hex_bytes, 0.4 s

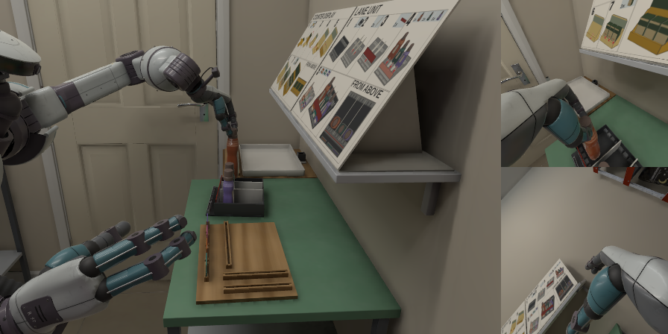R -137 257 421, 57 -17 80, 72 -36 -59, 119, tips 21 -14 152, 30 130 154, 6 130 155. L -58 310 1155, 39 92 -9, -29 3 -96, 11, tips 21 -36 153, 23 -80 154, 9 -56 79. Camera 548, 1 36 93, 100 -2 0

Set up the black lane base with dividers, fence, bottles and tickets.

8008008008008008000008008008008008008008008008007518199707FB8077EDFFF800800800800800800800800800
